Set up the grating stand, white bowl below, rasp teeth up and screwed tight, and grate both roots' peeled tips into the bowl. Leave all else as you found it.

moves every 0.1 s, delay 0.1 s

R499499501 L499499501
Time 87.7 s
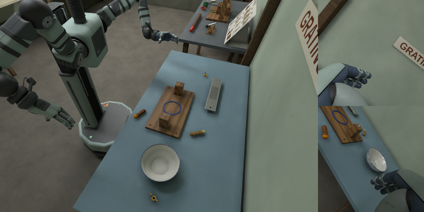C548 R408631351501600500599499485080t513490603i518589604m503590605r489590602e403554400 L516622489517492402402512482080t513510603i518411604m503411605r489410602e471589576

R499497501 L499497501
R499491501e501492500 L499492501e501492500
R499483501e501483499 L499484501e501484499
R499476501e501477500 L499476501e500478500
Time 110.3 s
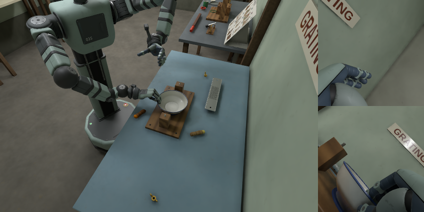C548 R504668416571570492570429494000t512531604i519542605m503542605r490544603e407612392 L493597408447492416416512552080t513510603i518411604m503411605r489410602e517565503

Rt500499500i501500500m500501500r500501500
Ri502500500
Rt500499500i501500500m500501500r500501500
Ri500501500m500502500r500501500
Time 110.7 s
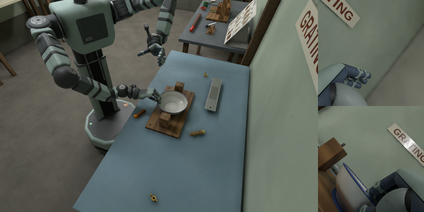C548 R504668416571570492570429494002t512529605i519544606m503543605r489545603e407612392 L493597408447492416416512552080t513510603i518411604m503411605r489410602e517565503

Rt500498500i500503500m500504500r500503500
Rt500494499i500510499m500509500r501507499
Rt500490499i500512500m500512500r501508499
Rt500489500i499513500m500513500r500511499
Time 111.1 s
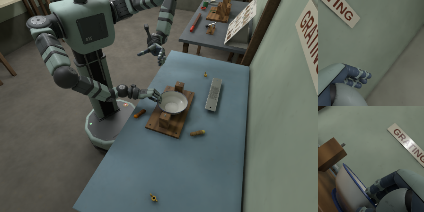C548 R504668416571570492570429494011t512525604i519549605m503549605r490549603e407612392 L493597408447492416416512552080t513510603i518411604m503411605r489410602e517565503

Rt500493500
Rt500498500r499508500
hold
Rt500501500
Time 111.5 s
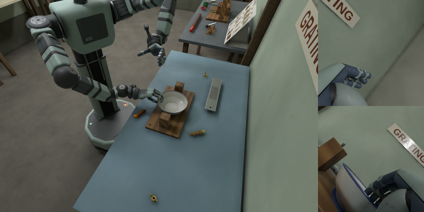C548 R504668416571570492570429494029t512517604i518559605m503559605r490559602e407612392 L493597408447492416416512552080t513510603i518411604m503411605r489410602e517565503

R498499500t500499500i500502500m500502500r500502500
R493494500t500499500
R488487501i500502500m500502500r500502500
R484480501t500498500i500502500m500502500r500502500
R482475502e488483488
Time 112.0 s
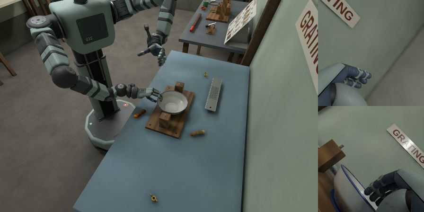C548 R502666416571570492570429494032t512517604i518561605m503561605r489562602e406610391 L493597408447492416416512552080t513510603i518411604m503411605r489410602e517565503

R481468502e483477486
R482465502
R488475501
R494491501
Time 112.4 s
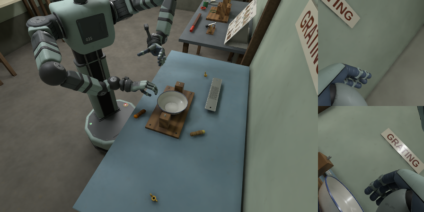C548 R495653417571570492570428494034t512516604i518563605m503563605r489564602e400601386 L493597408447492416416512552080t513510603i518411604m503411605r489410602e517565503

hold
hold
hold
R499499501
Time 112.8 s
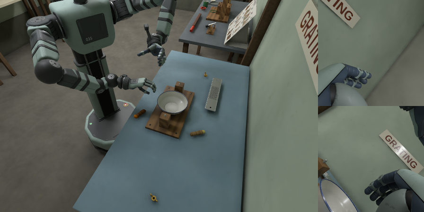C548 R493651417571570492570429494035t512516604i518563605m503563605r489564602e399599385 L493597408447492416416512552080t513510603i518411604m503411605r489410602e517565503

R491494491501501505500 L509506505505499498500t500497501i500503501m500503500r500504500
R478486474504504514500 L528518512514498494500t500496501i500505501m500505500r500505500
R467480462505506521500 L543525517521497491500t500495501m500505500r500505500
R462478459505507523500 L548528520523496490500i500503500m500501500r500504500
